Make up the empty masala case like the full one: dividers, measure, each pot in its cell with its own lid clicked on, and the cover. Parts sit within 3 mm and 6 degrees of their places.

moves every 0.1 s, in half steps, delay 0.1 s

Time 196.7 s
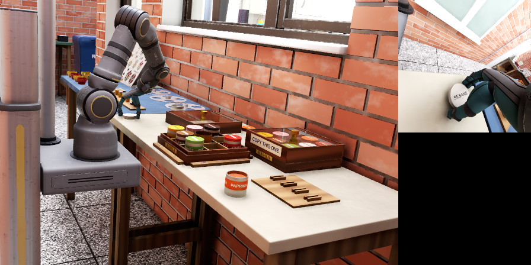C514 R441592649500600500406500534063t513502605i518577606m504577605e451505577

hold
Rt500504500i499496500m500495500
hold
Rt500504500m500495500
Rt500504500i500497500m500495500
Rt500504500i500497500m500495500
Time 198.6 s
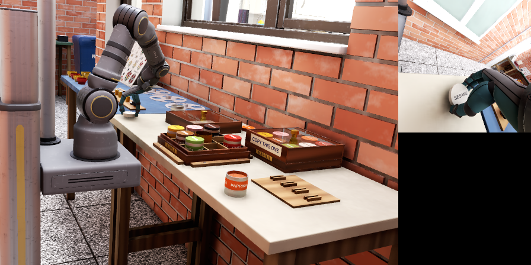C514 R441588649500600500407500538044t513509605i517567605m503566605e448503575

R516432508500544500500
R523430510500548500500
R534434515500550500500
R543440520501550502500
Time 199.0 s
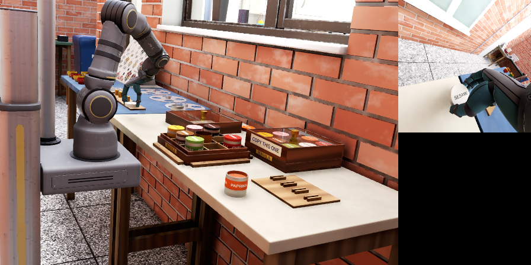C514 R443579650500600500417500555044t513510605i518567605m503566605e441501571

R552450526501550502500
R557460530501550502500t501526495i500485498m501490498
R564468532500550500500t501521497i500488498m501491498
R567476532500550500500
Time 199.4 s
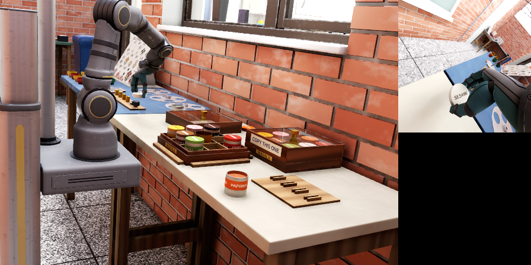C514 R450571654500600500435500576044t513510605i518567605m503566605e438500568

R568484534500550500500
R569488535502550499500t501523496i499487498
R569494535502552499500t502526495i499485498m501490498
R569496535502552499500t502528494i499484497m501489497
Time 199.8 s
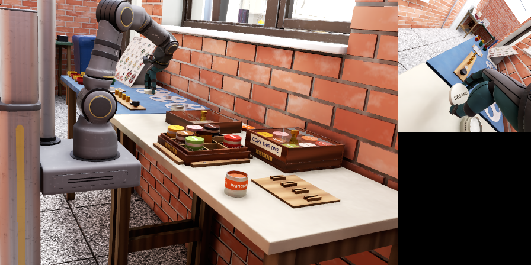C514 R460568659500600500458500591045t513509605i518567605m503566605e440501569

R568500537502550499500t502530494i499483497m501488497
R569502535502550499500
R569504535502550499500
R569504535502550499500
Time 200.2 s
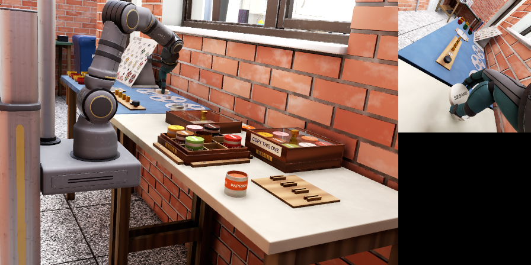C514 R471568665500600500485500599044t513509605i518567605m504566605e444502572

R566510535500548500500
R565514533500546500500
R553522528502536499500
R539530518502522499500
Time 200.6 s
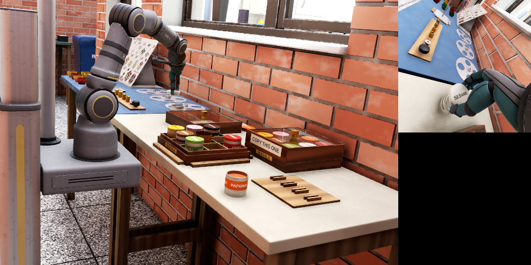C514 R482569671500600499511501599044t513509605i518567605m504566605e448504576

R523532510
R511526504
hold
R502508499
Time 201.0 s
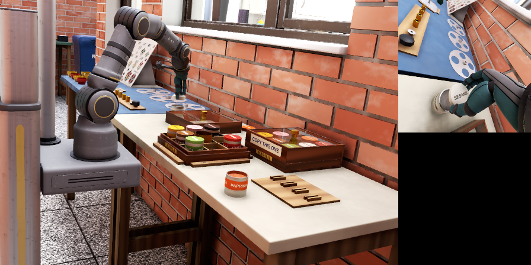C514 R486574673500600500521500598044t513509605i518567605m504566605e451506579

hold
hold
hold
hold
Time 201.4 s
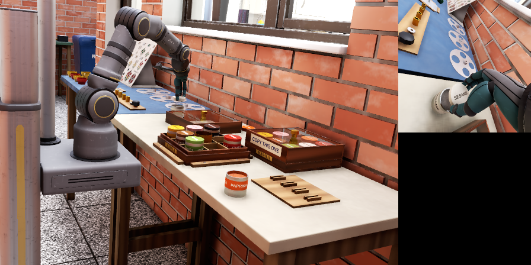C514 R486575673500600500521500598044t513509605i518567605m504566605e451506579

R498508497
R492520496
R492528496
R495530496
R499528498
